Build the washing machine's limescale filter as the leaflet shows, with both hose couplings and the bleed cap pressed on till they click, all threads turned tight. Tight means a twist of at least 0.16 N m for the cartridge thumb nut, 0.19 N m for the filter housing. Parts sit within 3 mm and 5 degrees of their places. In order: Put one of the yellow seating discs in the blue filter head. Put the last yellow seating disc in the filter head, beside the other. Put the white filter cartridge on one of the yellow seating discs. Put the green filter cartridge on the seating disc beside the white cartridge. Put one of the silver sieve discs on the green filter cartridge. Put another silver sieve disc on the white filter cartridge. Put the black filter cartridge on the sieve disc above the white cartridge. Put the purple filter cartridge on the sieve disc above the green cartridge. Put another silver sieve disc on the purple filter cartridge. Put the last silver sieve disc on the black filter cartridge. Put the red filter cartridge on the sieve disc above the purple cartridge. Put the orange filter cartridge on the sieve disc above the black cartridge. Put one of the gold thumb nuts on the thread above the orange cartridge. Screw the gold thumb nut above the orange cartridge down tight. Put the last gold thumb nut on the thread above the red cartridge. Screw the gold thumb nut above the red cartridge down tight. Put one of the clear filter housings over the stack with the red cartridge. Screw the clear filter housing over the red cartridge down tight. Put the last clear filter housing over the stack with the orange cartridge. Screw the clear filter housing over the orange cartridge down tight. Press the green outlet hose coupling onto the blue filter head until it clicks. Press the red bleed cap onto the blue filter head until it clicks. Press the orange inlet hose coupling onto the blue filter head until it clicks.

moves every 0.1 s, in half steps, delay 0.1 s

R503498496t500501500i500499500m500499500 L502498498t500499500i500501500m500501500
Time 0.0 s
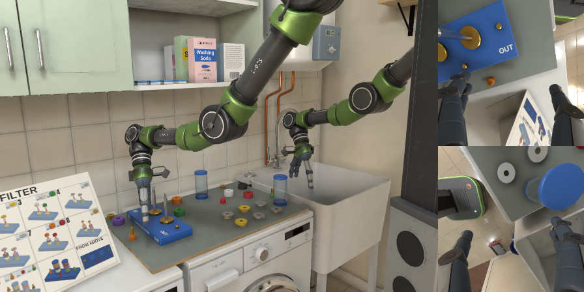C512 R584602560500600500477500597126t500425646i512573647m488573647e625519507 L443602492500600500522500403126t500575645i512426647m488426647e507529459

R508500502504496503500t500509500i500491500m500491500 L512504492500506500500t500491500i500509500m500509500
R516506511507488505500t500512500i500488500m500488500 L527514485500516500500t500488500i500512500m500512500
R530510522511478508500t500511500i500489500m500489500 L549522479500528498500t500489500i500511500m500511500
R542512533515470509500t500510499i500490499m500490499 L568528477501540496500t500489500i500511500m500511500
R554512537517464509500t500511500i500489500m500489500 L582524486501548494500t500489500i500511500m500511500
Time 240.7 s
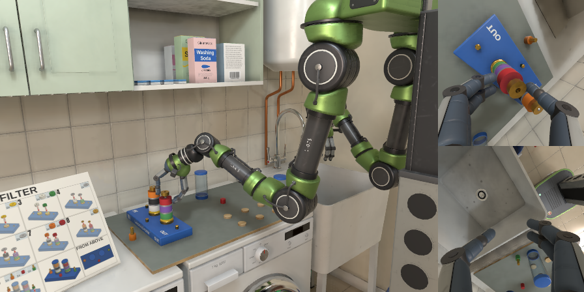C512 R620589604501600500514500401052t500465645i512534647m488534646e655589529 L456601521456590506411456512048t500533645i512468647m488468647e560588464

L535500527
L545500521
L550500506
L549500489t500497500
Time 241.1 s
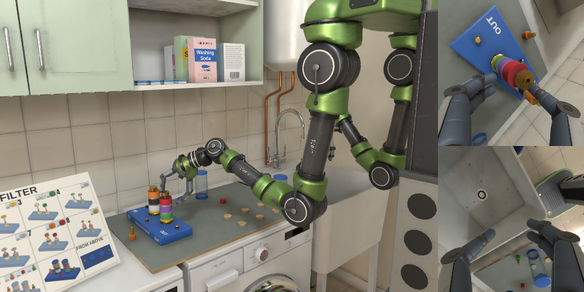C512 R620589604501600500514500401052t500465645i512534647m488534646e655589529 L461601525451587506414450512051t500536646i512468647m488468647e563589462

L542500472t500496500
L529498457
L510500449500500500500t500496500
L490500445
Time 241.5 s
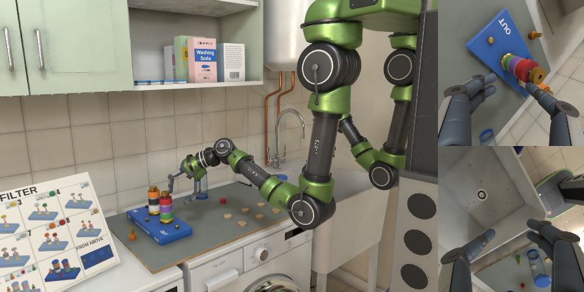C512 R620589604500600500514500401052t500465645i512534647m488534646e655589529 L467601521450587507414450513045t500530645i512468647m488468647e568590458

L472500456t500501500
L459500470
L453500489t500505501
L450502506t500508501
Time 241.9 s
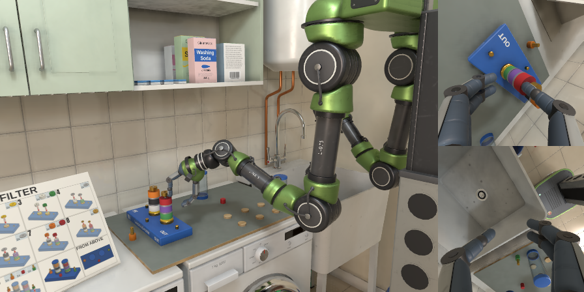C512 R620589603500600500514500401052t500465645i512534647m488534646e655589529 L464601515450586507414450512040t500525644i512468647m488468647e568590457

L458502528t500510502
L469502543t500511502
L489500555t500511501
L510498553
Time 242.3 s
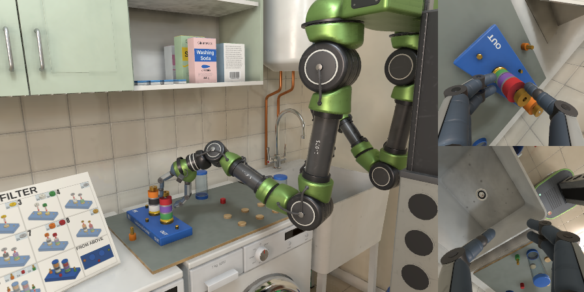C512 R620589603501600500514500401052t500465645i512534647m488534646e655589529 L457602518450587507414450511051t500536646i512468647m488468647e563589461

L531496541
L542496523t500497500
L548496505t500495500
L545500488
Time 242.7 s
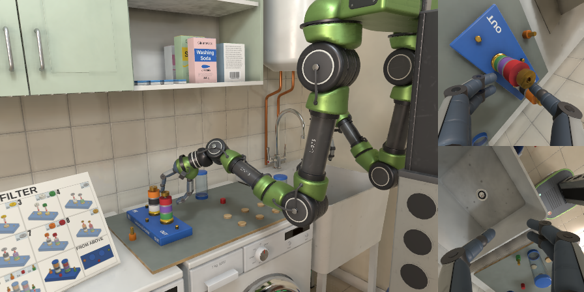C512 R620589604500600500514500401052t500465645i512534647m488534646e655589529 L462601525450586507414450512053t500538646i512468647m488468647e564589462

L538502473t500495500
L527500458t500494499
L510500449t500494499
L491500443
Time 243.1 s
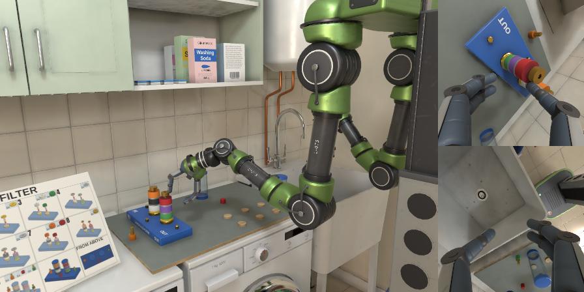C512 R620589604500600500514500401052t500465645i512534647m488534646e655589529 L467601523450586507415450513047t500533645i512468647m488468647e568590458

L473500452
L459502468
L453502491t500504501
L451502509t500506501
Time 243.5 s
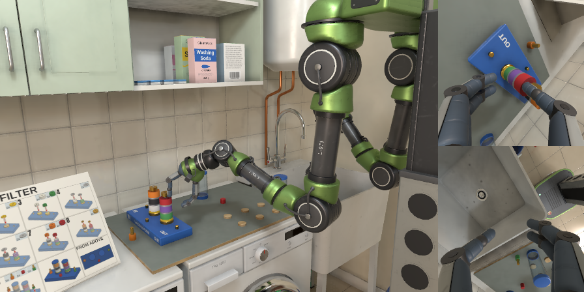C512 R620589603500600500514500401052t500465645i512534647m488534646e655589529 L463601515450587507414450512042t500527644i512468647m488468647e568590457

L460500529t500508502
L471500543t500509502
L489498555t500509502
L510498555t500504500
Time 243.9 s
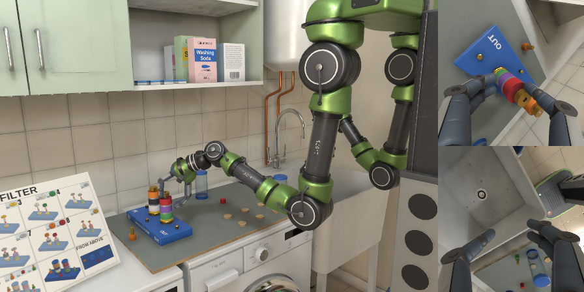C512 R620589603501600500514500401052t500465645i512534647m488534646e655589529 L457602518451587507414450511050t500535646i512468647m488468647e563589461

L530496543
L542496525t500498500
L548496505t500497500
L545500487t500496500
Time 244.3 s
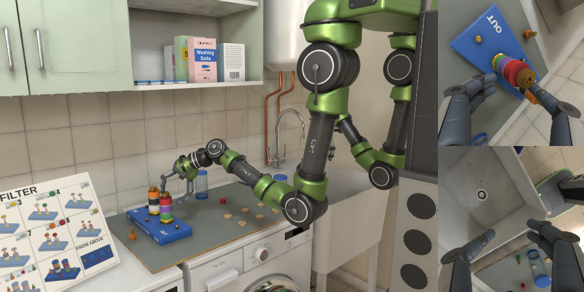C512 R620589604500600500514500401052t500465645i512534647m488534646e655589529 L461601525450587507414450512051t500537646i512468647m488468647e564589462

L538502471t500496499
L527500458
L510500449t500495499
L490500445
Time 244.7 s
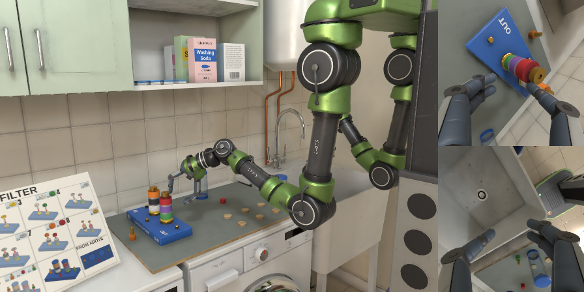C512 R620589604500600500514500401052t500465645i512534647m488534646e655589529 L467601522450586507415450513047t500532645i512468647m488468647e568590457

L472500454
L459500470t500502500
L451502488t500505501
L449502508t500508502
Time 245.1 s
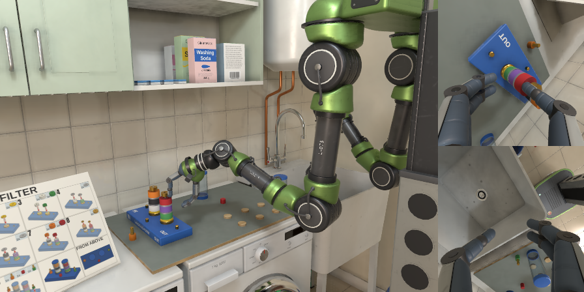C512 R620589603500600500514500401052t500465645i512534647m488534646e655589529 L464601515450586507414450512041t500526644i512468647m488468647e568590457

L458502528t500509502
L470500541t500509502
L482498541t500507501
Lt500503500
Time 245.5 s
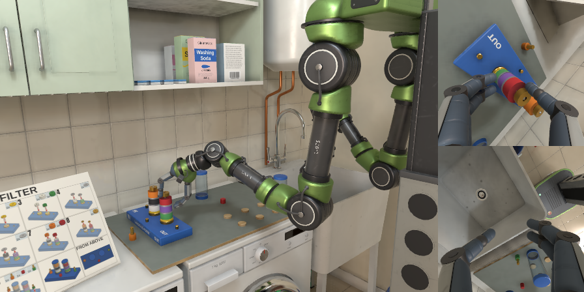C512 R620589603501600500514500401052t500465645i512534647m488534646e655589529 L457602518451587507414450512051t500536646i512468647m488468647e563589461

hold
Lt500498500
Lt500496500
hold
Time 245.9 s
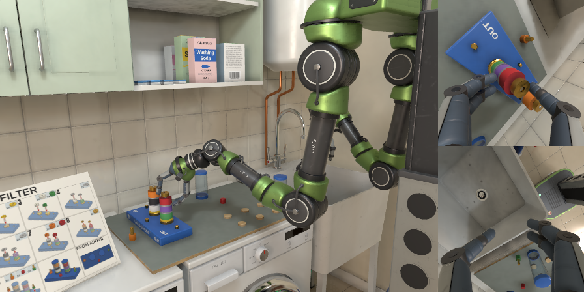C512 R620589604500600500514500401052t500465645i512534647m488534646e655589529 L457602521450587507414450512051t500537646i512468647m488468647e562589462

hold
Lt500498499
L502500498t500498499
L500500498t500498499
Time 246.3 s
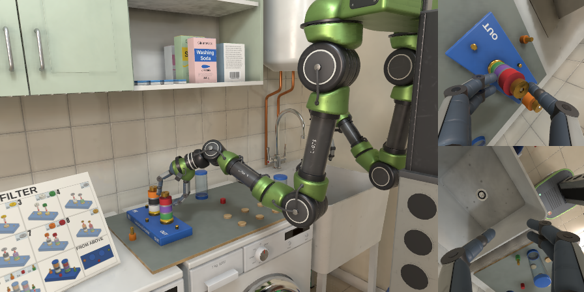C512 R620589604501600500514500401052t500465645i512534647m488534646e655589529 L456602521451587507414450512049t500534646i512468647m488468647e562589462

Lt500498499
hold
Lt500498500
L502500498t500498500
hold
Lt500498500
L507500505
L513498519t500497500
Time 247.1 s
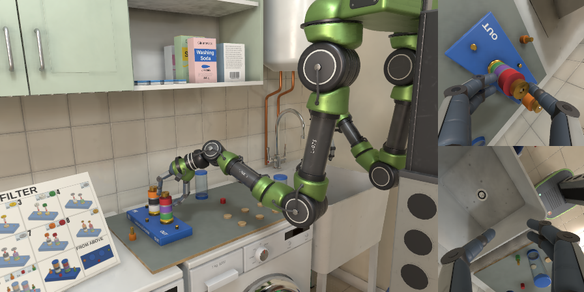C512 R620589604501600500514500401052t500465645i512534647m488534646e655589529 L456602521450587507414450512049t500534645i512468647m488468647e562589462

L526498525
L536498525
L546498515
L551498500
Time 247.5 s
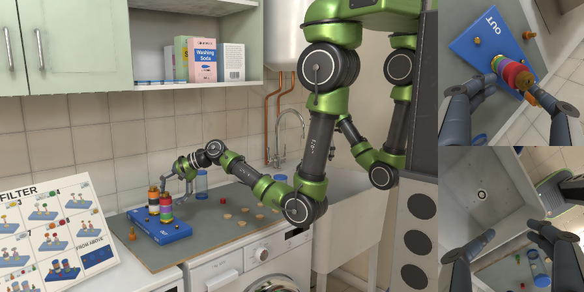C512 R620589604501600500514500401052t500465645i512534647m488534646e655589529 L460602525451587507414450512050t500535646i512468647m488468647e563589462

L547498481t500495499
L538498463
L519498453
L500500447
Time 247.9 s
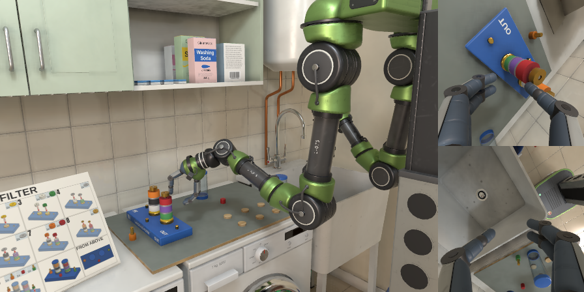C512 R620589604500600500514500401052t500465645i512534647m488534646e655589529 L467602522450587507414450513044t500529645i512468647m488468647e568590458

L481500451
L467500463t500502501
L457500479t500504501
L451500499t500507502
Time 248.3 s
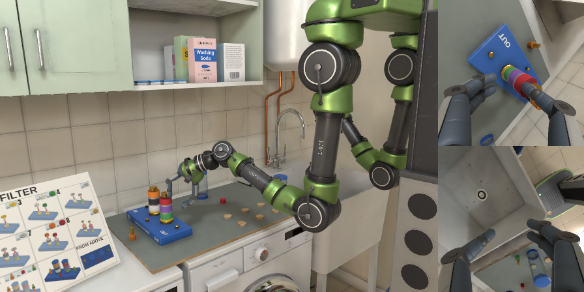C512 R620589604500600500514500401052t500465645i512534647m488534646e655589529 L463602515450587507414450512041t500526644i512468647m488468647e568590457

L454500517t500509502
L464498536t500510502
L480498549t500511502
L499498555
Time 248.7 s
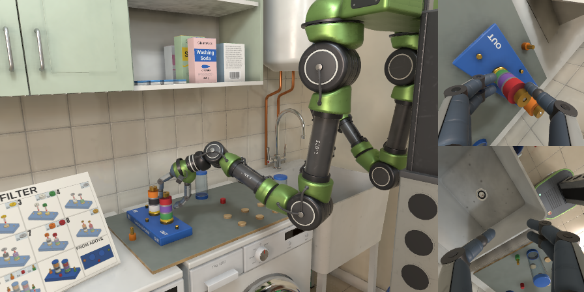C512 R620589603501600500514500401052t500465645i512534647m488534646e655589529 L457602518451587507414450512050t500535646i512468647m488468647e563589461

L521498547t500503500
L536496534t500499499
L546496515t500496499
L547498497
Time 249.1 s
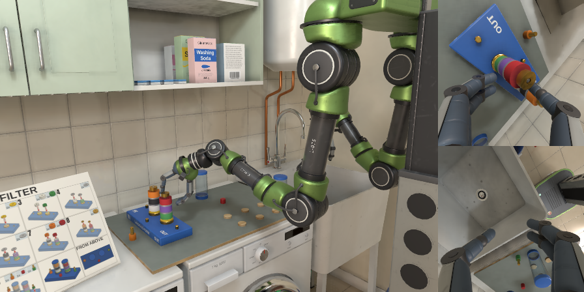C512 R620589604500600500514500401052t500465645i512534647m488534646e655589529 L461602525450587507414450512052t500537646i512468647m488468647e563589462

L543500480t500496500
L534500464t500495500
L519500453t500495499
L501500443t500495499
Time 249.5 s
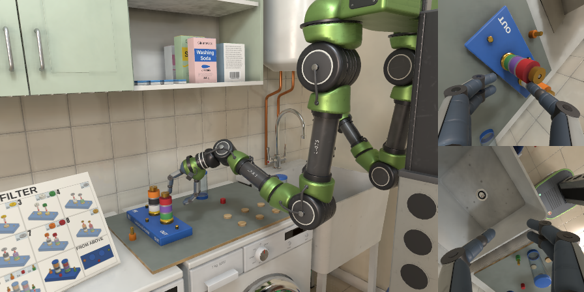C512 R620589604500600500514500401052t500465645i512534647m488534646e655589529 L467602523450586508415450514048t500533646i512468647m488468647e568590458

L481504443t500498499
L461504458
L453502479t500502501
L449502498t500505502
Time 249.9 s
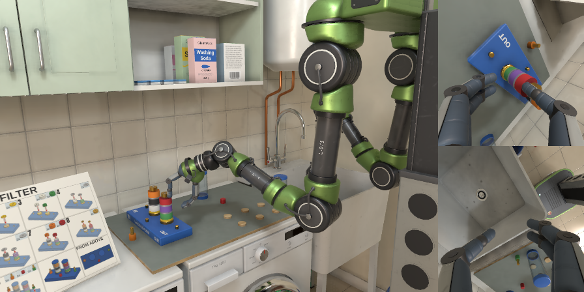C512 R620589603500600500514500401052t500465645i512534647m488534646e655589529 L463602515450586507414450512042t500527644i512468647m488468647e569590456

L453502519t500507502
L464500536t500508502
L480500549t500509501
L502498553
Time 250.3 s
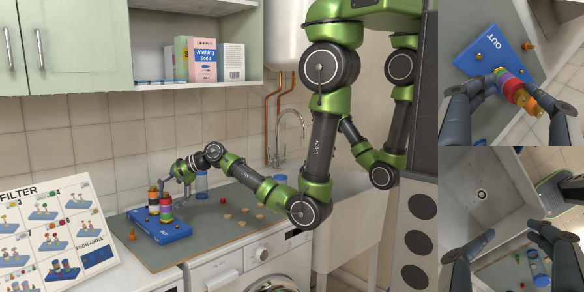C512 R620589603501600500514500401052t500465645i512534647m488534646e655589529 L457603518451587507414450512050t500535646i512468647m488468647e563589461

L521498547
L537496532t500499500
L544498515t500497500
L548498495
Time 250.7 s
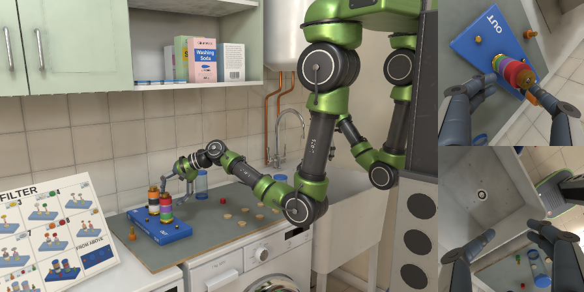C512 R620589604500600500514500401052t500465645i512534647m488534646e655589529 L461602525450587507414450512051t500537646i512468647m488468647e563589462

L543500480t500496500
L534500464t500495499
L519500453t500495499
L501500443t500495499
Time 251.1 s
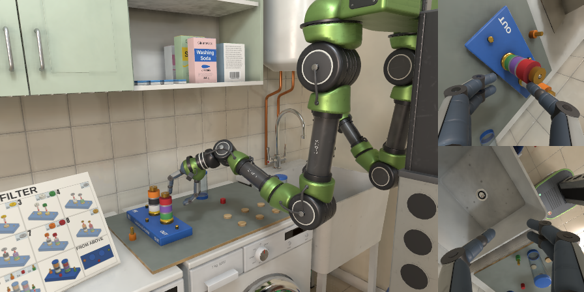C512 R620589604500600500514500401052t500465645i512534647m488534646e655589529 L467602523450586508415450513047t500532645i512468647m488468647e568590458

L480502445
L461502458
L453502479t500503501
L449502500t500506501
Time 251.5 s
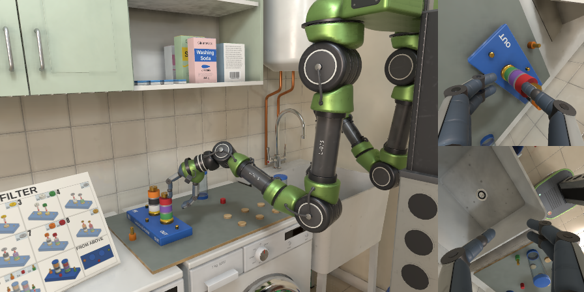C512 R620589603500600500514500401052t500465645i512534647m488534646e655589529 L463602515450586507414450512041t500526644i512468647m488468647e569590456

L457502512t500508502
L471500515t500509501
Lt500509501
L495498507
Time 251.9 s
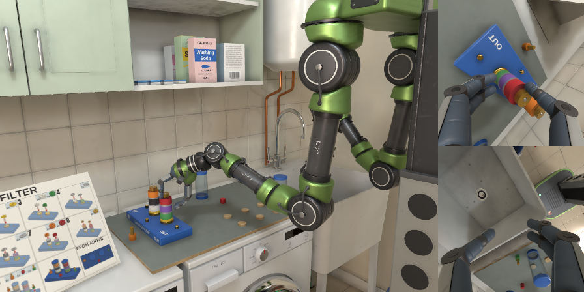C512 R620589604501600500514500401052t500465645i512534647m488534646e655589529 L457603517451587507414450512049t500535646i512468647m488468647e565589459

hold
hold
Lt500499500
Lt500498500
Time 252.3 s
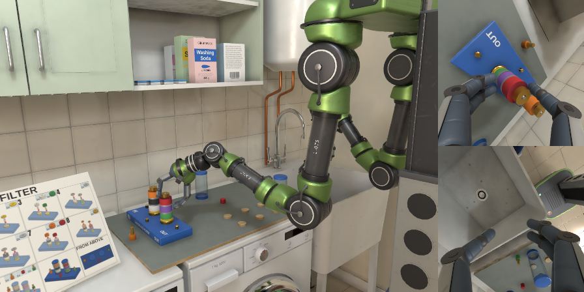C512 R620589604500600500514500401052t500465645i512534647m488534646e655589529 L457603517451587507414450512052t500537646i512468647m488468647e565589460

Lt500497500
L502498498t500496500
Lt500496500
Lt500496500
Lt500496500
Lt500495500
Lt500495499
Lt500495499
L504498501t500495499
L500498512t500495499
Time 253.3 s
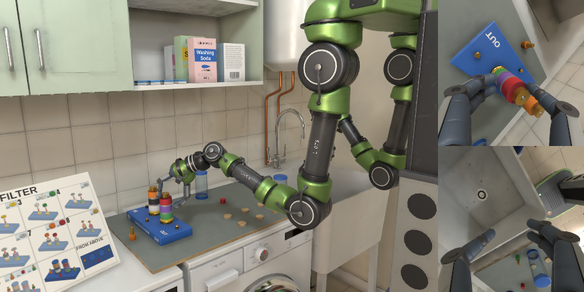C512 R620589604501600500514500401052t500465645i512534647m488534646e655589529 L457603517451587507414450512049t500534646i512468647m488468647e564589460

L497498526500498498500t500495499
L493494527500494488500t500495499
L489490522498488477500t500495499
L491488515498484467500t500495499
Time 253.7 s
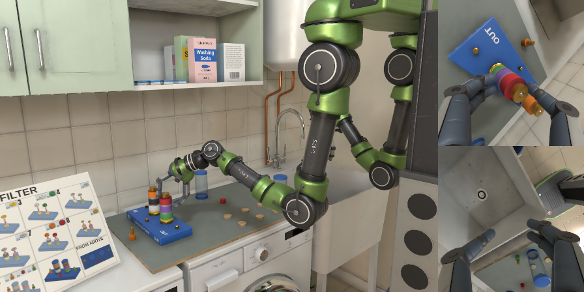C512 R620589603501600500514500401052t500465645i512534647m488534646e655589529 L456602520454589506412454510047t500532645i512468647m488468647e560589463

L490484508497480463500
L493484505499478461500t500498500
L492482500499478461500t500500501
L492484498502478460500t500503501
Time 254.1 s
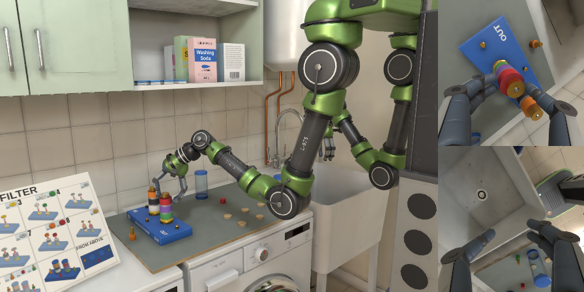C512 R620589604501600500514500401052t500465645i512534647m488534646e655589529 L455601521472596501404472500044t500529645i512468647m488468647e550585471

L490484498502478460500t500504501
L490484500504478460500
L490484500503480462500t500502500
L492486498503486472500
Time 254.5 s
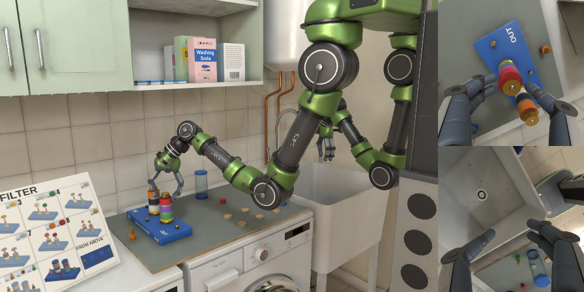C512 R620589604500600500514500401052t500465645i512534647m488534646e655589529 L454599521493600500401493489047t500533646i512468647m488468647e539580477

hold
hold
L502496498500498498500
hold
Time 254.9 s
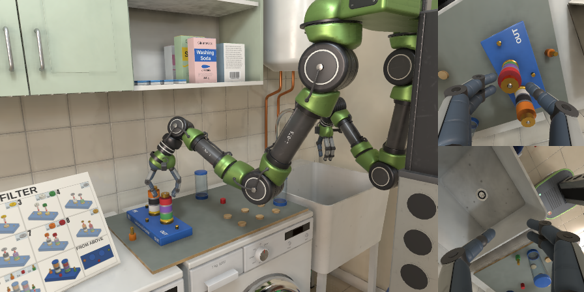C512 R620589604501600500514500401052t500465645i512534647m488534646e655589529 L453598521500600500401500485048t500533646i512468647m488468647e535578479

hold
hold
hold
L500500498500474500500t500495500i500505500m500505500
L502502498500446500500
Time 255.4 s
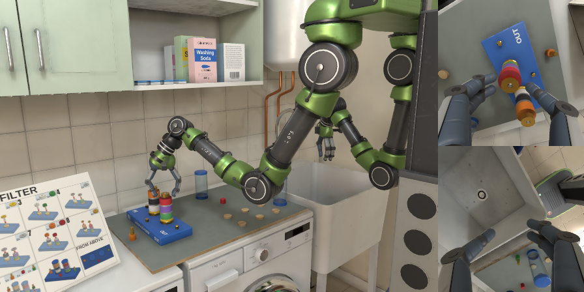C512 R620589604501600500514500401052t500465645i512534647m488534646e655589529 L453598521500600500401500483047t500532646i512469647m488468647e535578479

L502502498500422500500t500495500i500506500m500505500
L502502498500412500500t500494500i500506500m500506500
L503500496500408502500t500494500i500506500m500506500
L503498496498412502500t500494500i500506500m500506500
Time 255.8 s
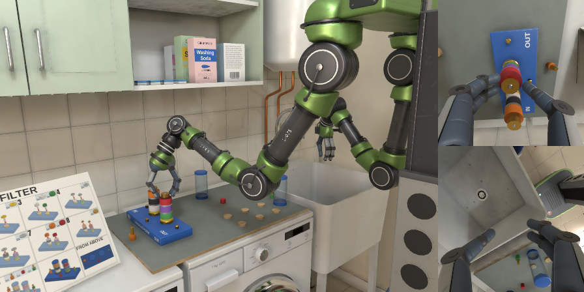C512 R620589604501600500514500401052t500465645i512534647m488534646e655589529 L453598521500600501417501444033t500525646i512476647m488475647e532576483

L503496496498434502500t500494500i500506500m500506500
Lt500494500i500501500m500506500
Lt500494500i500499500m500506500
Lt500499500m500506500
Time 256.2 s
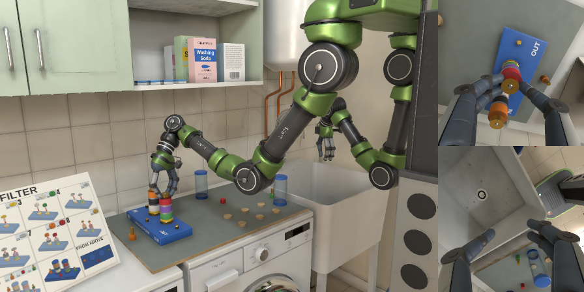C512 R620589604501600500514500401052t500465645i512534647m488534646e655589529 L453598521500600500436500423023t500520646i512479647m488481647e530573486

Lt500492497i500507498m500506498
Lt500479490i500518494m500516493
Lt500473486i500522491m500520490
Lt500475487i500519492m500519491
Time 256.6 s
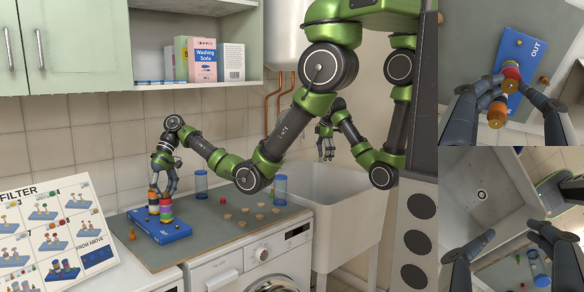C512 R620589604501600500514500401052t500465645i512534647m488534646e655589529 L453598521500600500437500423018t500518645i512482646m488483646e529573486

Lt500475488i500520493m500519492
L502498500500504500500
L502502500500526500500
L502506500500550500500
L502510500500572500500t500474487i500521491m500521491
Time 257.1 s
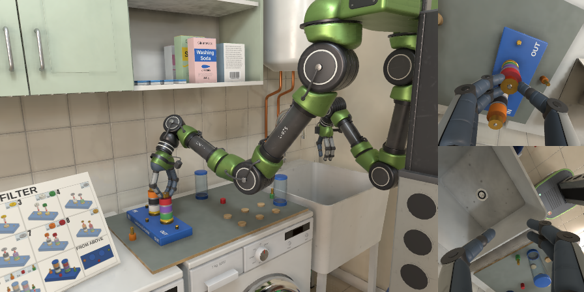C512 R620589604501600500514500401052t500465645i512534647m488534646e655589529 L453599521500600500432500426018t500517645i512482646m488483646e530574485

L502510500500582500500t500471485i500524490m500523490
L504510501500588500500t500468482i500527488m500525488
L506510499500590500500t500467481i500530487m500524489
L505510495500590500500m500520491
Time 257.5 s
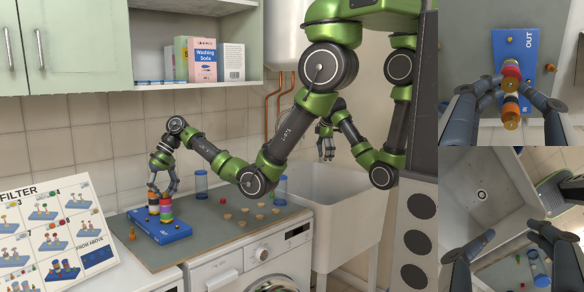C512 R620589604501600500514500401052t500465645i512534647m488534646e655589529 L453599522500600500409501459015t500517644i512480646m488488645e534577481

L505510493500590500500i500531486m500517492
L506510491500590502500m500514493
L506508491500588502500t500468481i500531487m500516491
L505502487500566502500t500470482m500507496
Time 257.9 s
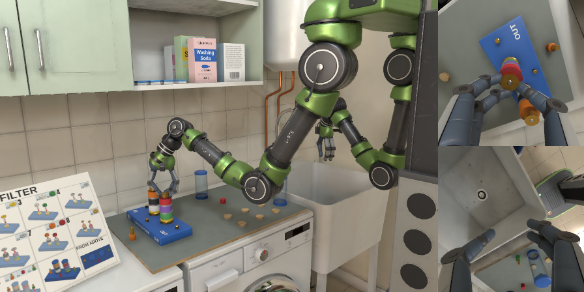C512 R620589604500600500514500401052t500465645i512534647m488534646e655589529 L453599524501600500400501509005t500513643i512478646m488504638e536579478

L502496482
hold
hold
hold
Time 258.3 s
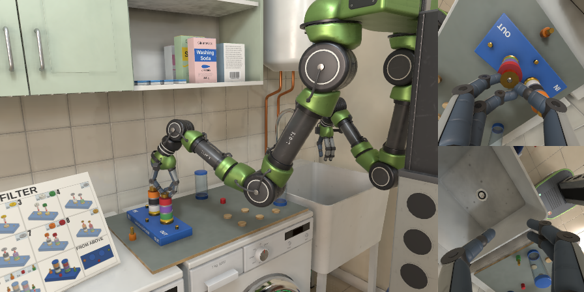C512 R620589604500600500514500401052t500465645i512534647m488534646e655589529 L454599524501600501403501525005t500513643i512477647m488504637e536580476

L499498484
hold
hold
L499496484t500485493i500518495m500501500
L499494484498500502500t500501500i500501500m500501500
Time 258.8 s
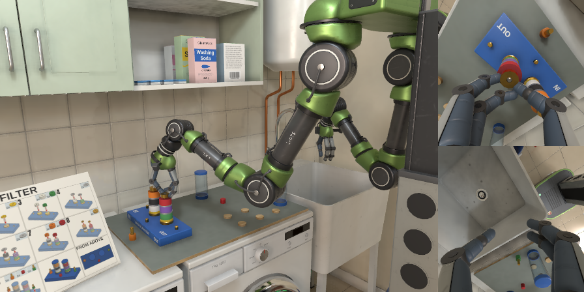C512 R620589604500600500514500401052t500465645i512534647m488534646e655589529 L454598523501600501403501525005t500513643i512477647m488504638e536580476

L499494484498478502500t500502500i500499500m500499500
L499494485498452502500t500502500i500498500m500497500
L500496490500430500500t500502499i500497499m500495500
L502498492500418500500t500506500i500493499m500482504
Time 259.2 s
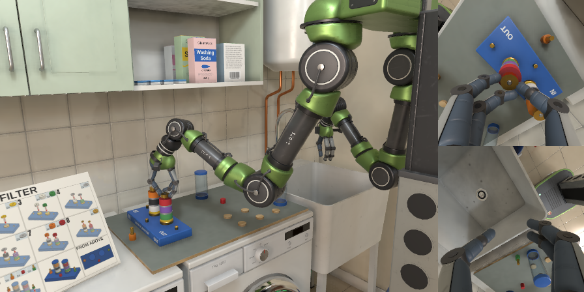C512 R620589604501600500514500401052t500465645i512534647m488534646e655589529 L453598522501600500400501508012t500518644i512475647m488503637e536579477

L502498492500414500500t500510501i500495499m500472507
L504498493500416502500t500511502i500499500m500466509
L505500493498436502500t500506502i500503500m500464509
L503502494t500502501m500471506
